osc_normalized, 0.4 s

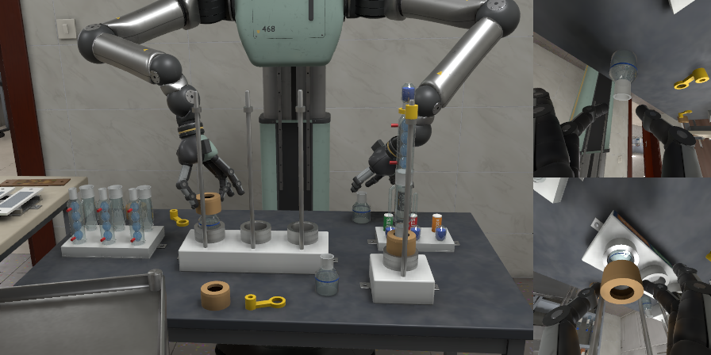R 524 -170 154, 24 24 -94, -70 72 0, 54, tips 0 -37 145, 23 78 145, 0 34 147, -23 78 145. L 279 203 107, -46 -48 -74, 72 -69 0, 38, tips 0 29 145, 23 -101 131, 0 -27 147, -23 -101 131. Base. Camera 1784 105 611, -95 -10 -31, -10 99 -3

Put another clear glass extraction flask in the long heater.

[0.012, 0.001, -0.149, -0.014, 0.021, 0.000, 0.39, 0.000, 0.000, 0.000, 0.000, 0.000, 0.000, 0.000, 0.000, 0.000, 0.000, 0.000, 0.000, -0.008, 0.008, -0.148, 0.000, 0.000, 0.000, 0.58, 0.000, -0.039, 0.001, 0.000, 0.006, 0.006, 0.000, 0.043, -0.001, 0.000, 0.006, 0.006, 0.000, 0.000, 0.000]
